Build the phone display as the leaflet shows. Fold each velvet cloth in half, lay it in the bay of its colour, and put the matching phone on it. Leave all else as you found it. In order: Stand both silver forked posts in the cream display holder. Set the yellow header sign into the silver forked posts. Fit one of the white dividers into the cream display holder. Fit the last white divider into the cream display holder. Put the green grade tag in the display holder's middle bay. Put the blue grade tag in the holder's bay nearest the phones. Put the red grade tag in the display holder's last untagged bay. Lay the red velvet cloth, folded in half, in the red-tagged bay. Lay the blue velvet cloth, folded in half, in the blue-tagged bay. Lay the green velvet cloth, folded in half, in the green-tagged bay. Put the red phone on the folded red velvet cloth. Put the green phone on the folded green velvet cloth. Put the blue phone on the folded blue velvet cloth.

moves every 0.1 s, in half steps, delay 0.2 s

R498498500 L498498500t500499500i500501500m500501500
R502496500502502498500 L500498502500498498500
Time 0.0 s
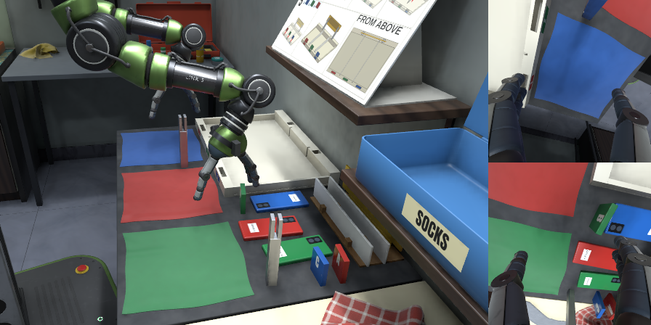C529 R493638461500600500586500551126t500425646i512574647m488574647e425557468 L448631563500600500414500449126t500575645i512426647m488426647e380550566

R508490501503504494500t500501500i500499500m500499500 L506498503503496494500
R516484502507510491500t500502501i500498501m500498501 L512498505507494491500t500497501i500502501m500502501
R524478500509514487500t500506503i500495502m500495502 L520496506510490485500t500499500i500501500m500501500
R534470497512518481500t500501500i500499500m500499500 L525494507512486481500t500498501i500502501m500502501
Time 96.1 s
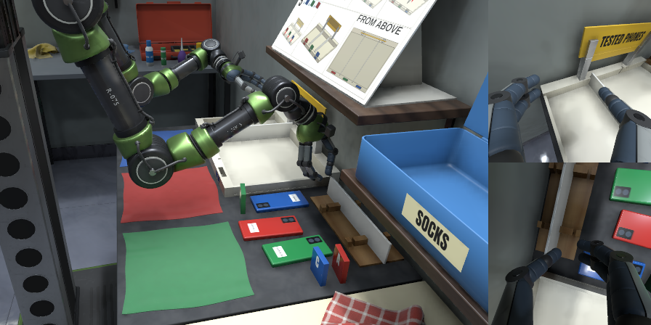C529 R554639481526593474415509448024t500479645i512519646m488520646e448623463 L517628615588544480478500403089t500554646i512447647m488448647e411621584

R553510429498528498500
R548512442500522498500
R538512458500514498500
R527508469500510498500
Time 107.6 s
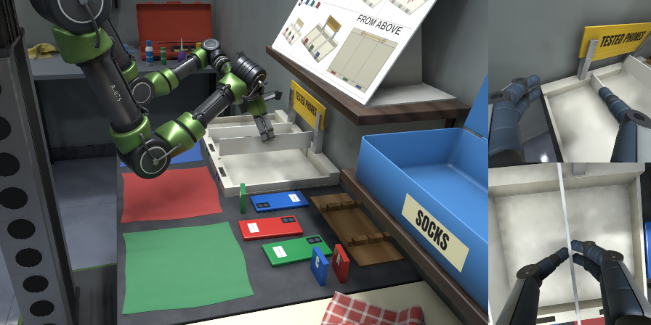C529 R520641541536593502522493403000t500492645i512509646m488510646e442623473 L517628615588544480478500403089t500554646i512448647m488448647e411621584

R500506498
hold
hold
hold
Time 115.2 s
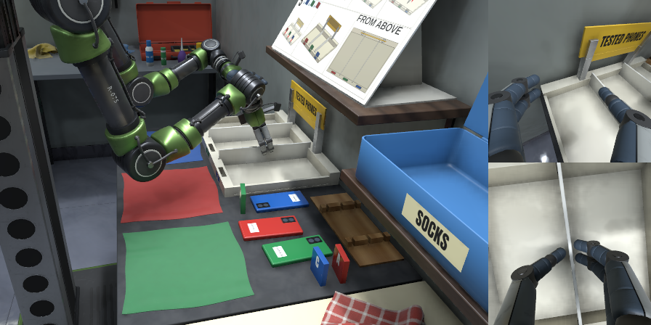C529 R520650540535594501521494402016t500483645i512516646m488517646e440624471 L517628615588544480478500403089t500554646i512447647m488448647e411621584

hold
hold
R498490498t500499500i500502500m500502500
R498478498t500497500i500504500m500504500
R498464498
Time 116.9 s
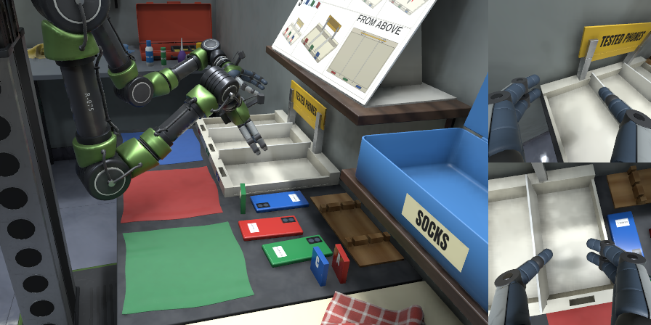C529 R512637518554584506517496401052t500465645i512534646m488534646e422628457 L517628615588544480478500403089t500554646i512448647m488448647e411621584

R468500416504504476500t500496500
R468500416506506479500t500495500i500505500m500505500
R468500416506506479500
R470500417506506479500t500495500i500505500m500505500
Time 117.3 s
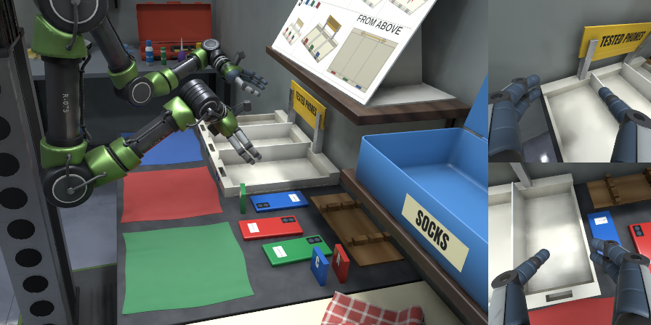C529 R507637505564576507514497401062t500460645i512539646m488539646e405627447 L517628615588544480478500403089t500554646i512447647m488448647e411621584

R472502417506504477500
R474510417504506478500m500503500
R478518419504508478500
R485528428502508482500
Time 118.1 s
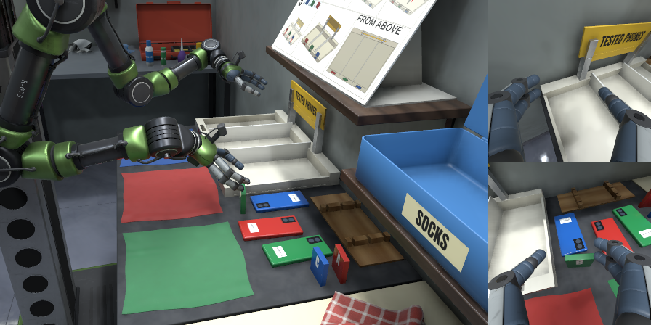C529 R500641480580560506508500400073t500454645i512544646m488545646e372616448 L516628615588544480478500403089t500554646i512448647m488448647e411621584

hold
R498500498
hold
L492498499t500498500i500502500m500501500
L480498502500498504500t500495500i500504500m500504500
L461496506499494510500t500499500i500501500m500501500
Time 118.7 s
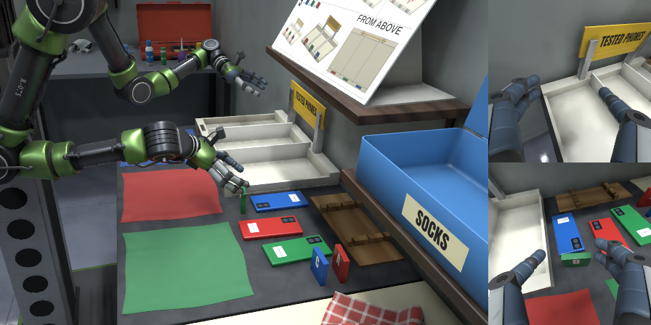C529 R500641479581559506507500400073t500454645i512544646m488545646e371615449 L517628615588544480478500403089t500554646i512448647m488448647e411621584

L442496512501492514500t500495500i500505500m500505500
L422494516500488518500t500499500i500501500m500501500
L402494520500486524500t500494500i500504500m500504500
L387494523499484528500t500499500i500501500m500501500
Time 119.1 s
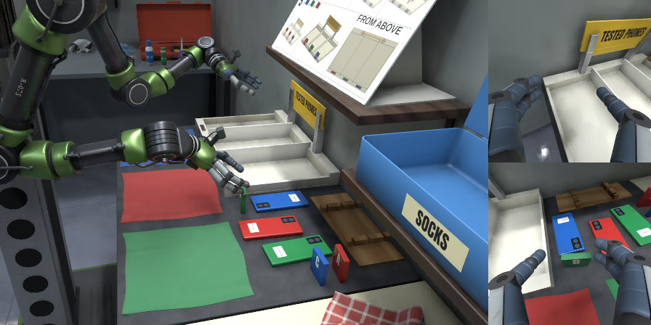C529 R500642479580559506507500400073t500454645i512544646m488545646e371615450 L510627616586549483481498402081t500550646i512451647m488451647e409622583

L391496521499482528500t500494500i500505500m500505500
L422498514500486520500t500500499i500501500m500502500
Lt500496500i500503500m500503500
Lt500502500i500499500m500499500
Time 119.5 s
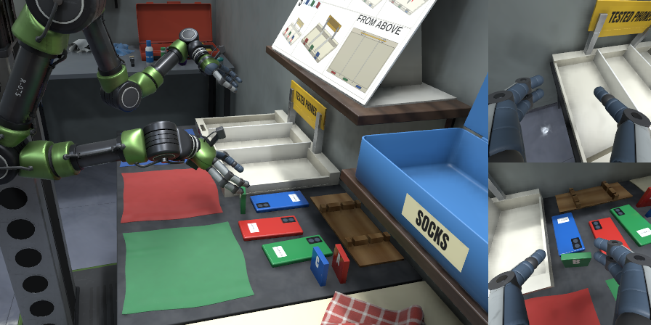C529 R500641479580559506507500400073t500454645i512544646m488545646e371615449 L492627620579561490491496401074t500545646i512454647m488454647e402625580

L496500500m500499500
Li500499500m500499500
hold
R500498500
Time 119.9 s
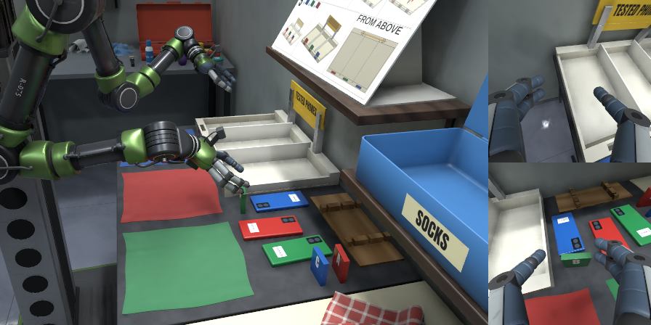C529 R500642479580559506507500400073t500454645i512544646m488545646e371615449 L489627621577563492493496400075t500547646i512454647m488454647e400625579

R504498502 B499500499
R507500507 B496500497
R513500511500498500500 B493499496
R518498518 B490499494
R526498523500496500500 B488499493
R529498527500496500500 B487499492
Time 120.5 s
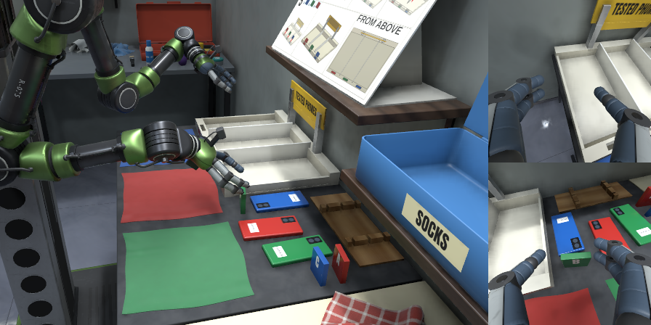C529 R500642479580559505507500400073t500454645i512544646m488545646e371616448 L489627620577563491492496400075t500547646i512454647m488454647e399625578

R533500531500496500500 B486498491
R537500534500496500500 B486499491
R537500532500494500500 B486499491
R535498532 B487499492
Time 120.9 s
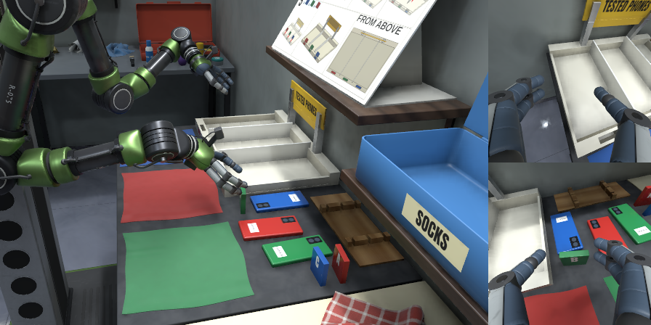C529 R499641478580559505506499400073t500454645i512544646m488545646e371619444 L486627615577563489490496401075t500547646i512454647m488454647e396625576

R529498529500496500500 B488499492
R526498525502496500500 B490499493
R522498520 B492499495
R517500514 B494499497
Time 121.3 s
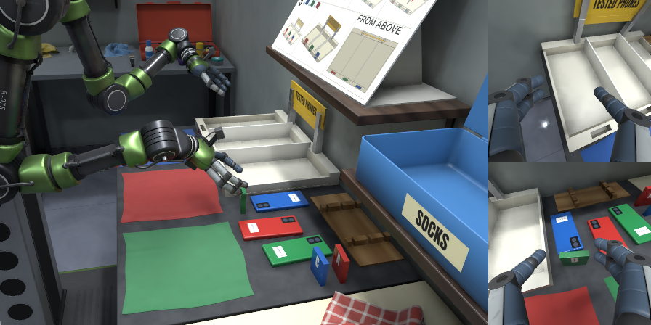C529 R499642479580559505506499400073t500454645i512544646m488545646e372623441 L484627610577563487487496401075t500547646i512454647m488454647e392625573

R509500507500498500500
hold
hold
R500498500
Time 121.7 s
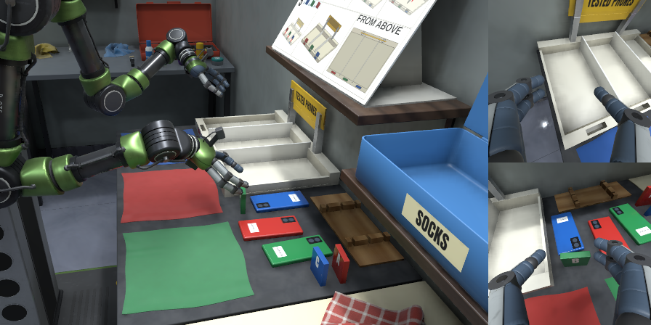C529 R500642479580559505507500400073t500454645i512544646m488545646e373624441 L483627608576563487486496401075t500547646i512454647m488454647e391625572

hold
hold
hold
hold
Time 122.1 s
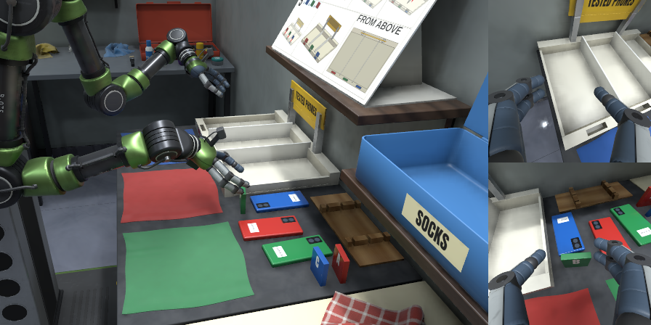C529 R500642479580559506507500400073t500454645i512544646m488545646e374624441 L483627608576563487486496401075t500547646i512454647m488454647e391625572

R499502494
R499508490500500498500
R499516486500500496500
R500522484
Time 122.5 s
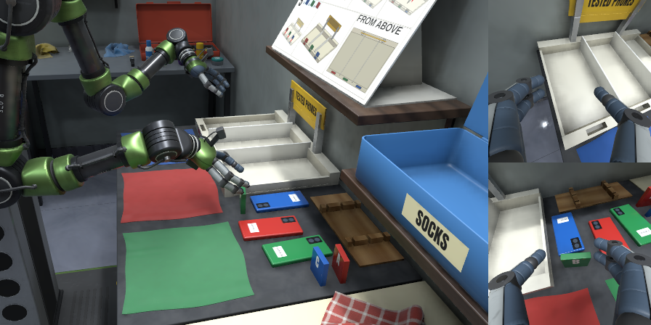C529 R500642479580559506507500400073t500454645i512544646m488545646e373624441 L483627608576563487486496401075t500547646i512454647m488454647e391625572

R499528488
R499532492
R500530496
R500526498
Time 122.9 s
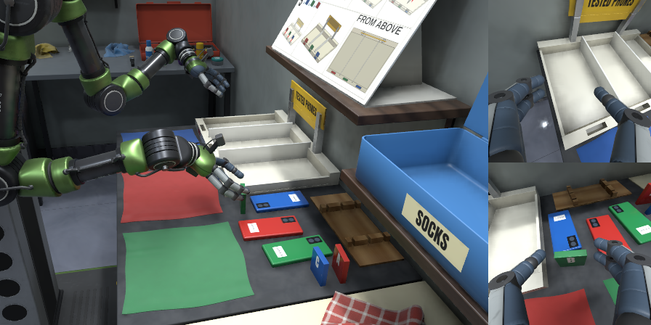C529 R500645477581558506507500400073t500454645i512544646m488545646e372624441 L483627608576563487486496401075t500547646i512454647m488454647e391625572

R500520500
R498514500
R498508500
hold
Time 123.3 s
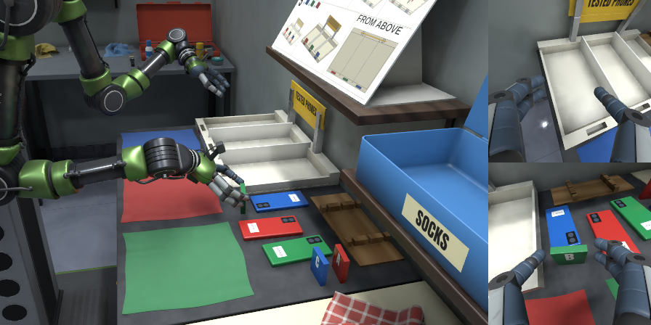C529 R501650477581558506507500400073t500454645i512544646m488545646e371623442 L483627608576563487486496401075t500547646i512454647m488454647e391625572

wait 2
R500500498t500503500i500497500m500496500
R502502498t500504500m500497500
Ri500497500m500497500
Rt500505500i500495500m500495500
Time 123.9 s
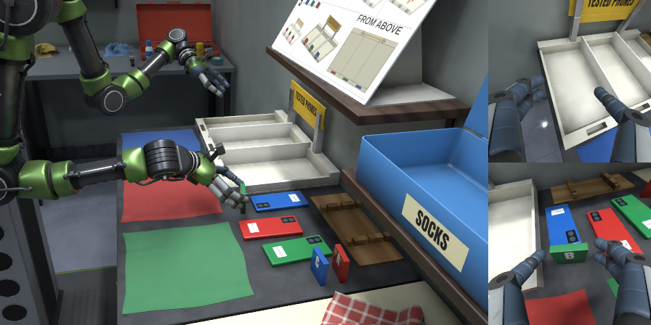C529 R501651477581558506507500400072t500455645i512544646m488544646e371623442 L483627608576563487486496401075t500547646i512454647m488454647e391625572

Rt500505500i500495500m500495500
Rt500505500i500495500m500495500
Rt500505500i500495500m500495500
Rt500505500i500495500m500495500
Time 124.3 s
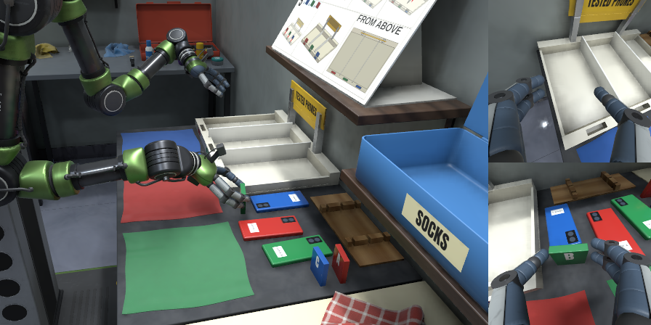C529 R501651477581558506507500400061t500461645i512539646m488539646e372624442 L483627608576563487486496401075t500547646i512454647m488454647e391625572

Rt500505500i500495500m500495500
Rt500499500i500499500m500495500
Rt500503500i500498500m500498500
Rt500508499i500495500m500496500
Rt500512498i500493499m500494499
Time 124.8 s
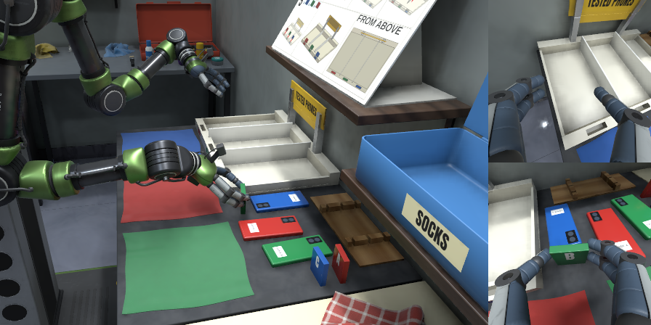C529 R501651477581558506507500400053t500464645i512534646m488533647e372624442 L483627608576563487486496401075t500547646i512454647m488454647e391625572

hold
Rt500511498i500491499m500491499
Rt500510498
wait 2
R498486500
R498472500
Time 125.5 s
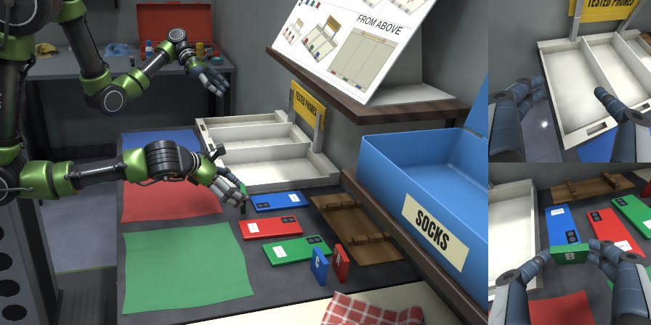C529 R501651477581558506507500400050t500466645i512534647m488534647e372624442 L483627608576563487486496401075t500547646i512454647m488454647e391625572

R496452498
R494438501
R482434522500496498500
R467438549498490498500
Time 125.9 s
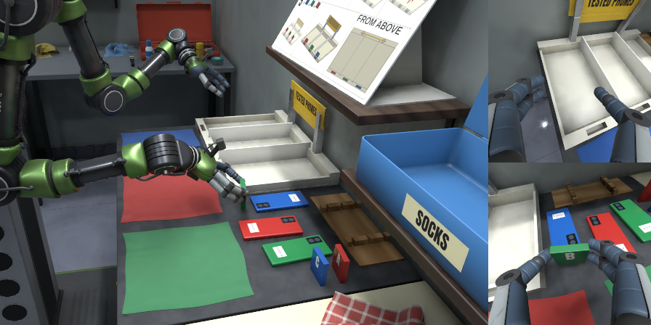C529 R501646477581558506507500400050t500466645i512534647m488534647e372624442 L483627608576563487486496401075t500547646i512454647m488454647e391625572

R454450574496484500500
R449460587494482499500
R447468593496482500500
R448474595496482500500
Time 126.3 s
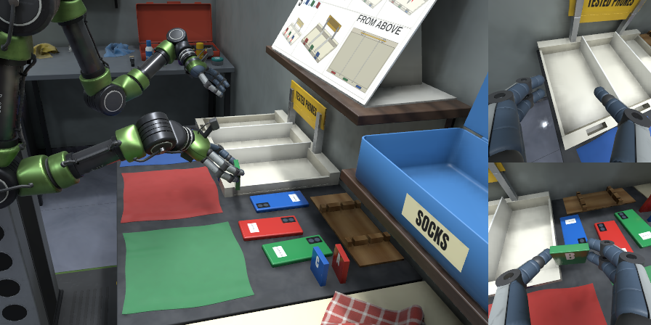C529 R496637485581558509513498401050t500466645i512534647m488534647e372623439 L483627608576563487486496401075t500547646i512454647m488454647e391625572

R452480600498486500500
R457488604
R461494609
R465496609
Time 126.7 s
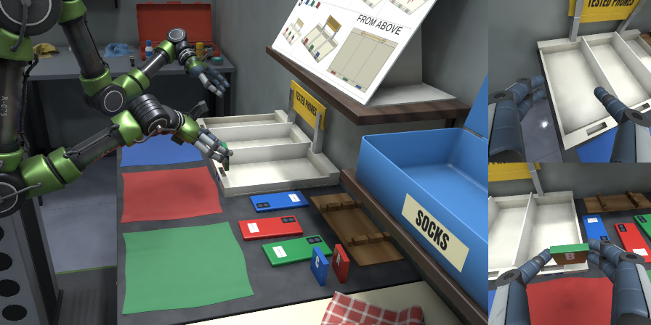C529 R488633502580558515521495402050t500466645i512534647m488534647e376624432 L483627608576563487486496401075t500547646i512454647m488454647e391625572

R467496609
R467498609
R465498611
R465498609
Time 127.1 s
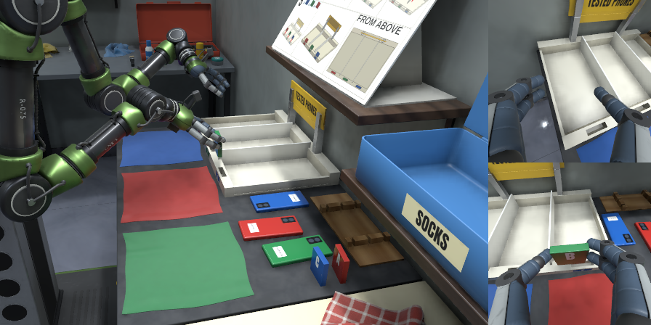C529 R482632520580558515522495403050t500466645i512534647m488534647e387626431 L483627608576563487486496401075t500547646i512454647m488454647e391625572

R470502603
R477510594
R486522579
R492530561
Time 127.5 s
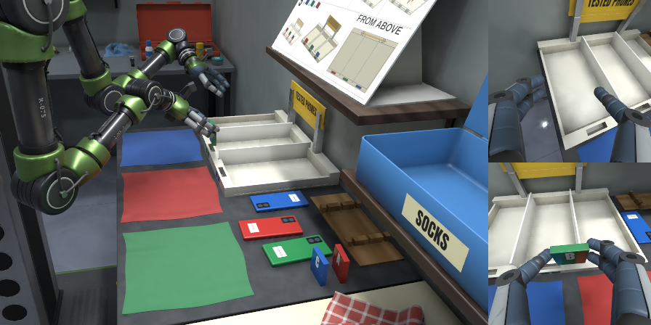C529 R477633538580558515522495403050t500466645i512534647m488534647e397628439 L483627608576563487486496401075t500547646i512454647m488454647e391625572

R496538542
R498538524
R497536510
R498528502
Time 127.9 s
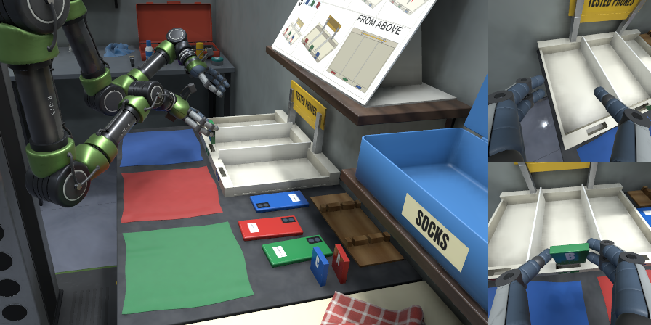C529 R476638549580558515522495403050t500466645i512534647m488534647e401628447 L483627608576563487486496401075t500547646i512454647m488454647e391625572

hold
hold
R498502498
hold
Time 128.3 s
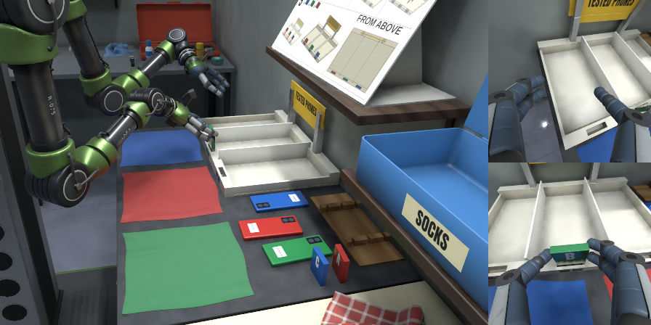C529 R476642549580558516522496403050t500466645i512534647m488534647e401628447 L483627608576563487486496401075t500547646i512454647m488454647e391625572

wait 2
R500500498500498500500
R500502500502498500500
R500506500
R498508500
